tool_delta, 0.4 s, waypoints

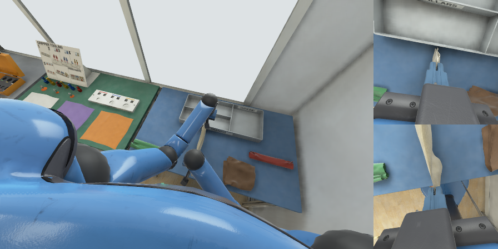R 37 727 190, 5 99 16, 96 0 -29, 3. L 117 727 464, 5 98 17, 96 0 -29, 3. Base. Camera 897, 0 86 51, 100 0 0

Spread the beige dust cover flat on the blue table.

R500525499500500500498 L500525500500500500497 B500500500
